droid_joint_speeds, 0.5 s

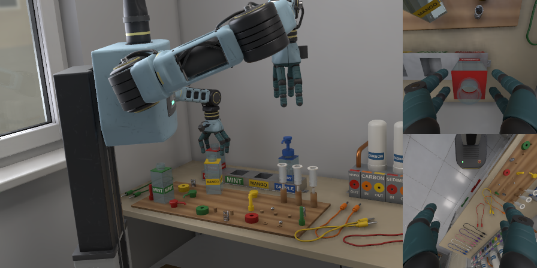R joints 109 21 -88 98 109 -97 -12, 411 -17 1257, 0 0 -100, 0 100 0, 112, tips 19 -66 131, 19 66 131, -19 66 131, -19 -66 131. L joints -29 62 31 53 71 -75 -84, 211 724 924, 1 0 -100, -82 58 0, 75, tips 19 45 131, 19 -45 131, -19 -45 131, -19 45 131. Torso joints 856. Base. Camera 234 -1265 1482, -4 97 -24, 100 2 -8

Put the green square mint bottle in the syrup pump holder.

[0.00, 0.00, 0.00, 0.01, 0.00, 0.00, 0.00, 0.00, 0.000, 0.000, 0.000, 0.000, 0.000, 0.000, 0.000, 0.000, 0.000, 0.000, 0.000, 0.000, -0.71, -0.45, 0.88, 1.00, -0.17, -0.39, 0.29, 0.32, 0.000, 0.000, 0.000, 0.000, -0.002, 0.000, 0.000, -0.002, 0.000, 0.000, 0.000, 0.000, 0.000, 0.000, 0.000, 0.000]
